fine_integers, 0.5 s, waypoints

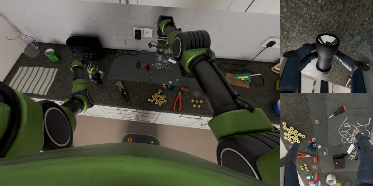R 682 -63 220, -1 0 -100, 100 0 -1, 126, tips 0 -75 146, 12 74 147, -12 74 147. L 570 409 46, -12 -8 -99, 49 -87 1, 27, tips 0 22 144, 12 -22 146, -12 -24 146. Camera 97 9 897, 41 4 -91, 11 -99 0
68152,-6289,21984,-22191,-22194,124,12610,0,-7483,14560,1152,7361,14675,-1152,7361,14675,56965,40890,4624,29848,7844,-2142,2746,0,2171,14399,1151,-2220,14578,-1152,-2351,14617

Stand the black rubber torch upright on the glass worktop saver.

68065,-6337,22035,-22198,-22198,80,12610,0,-7483,14560,1151,7360,14675,-1152,7360,14675,60084,36379,11460,30027,6140,7347,1296,0,565,13867,1152,-876,14140,-1151,-843,14126
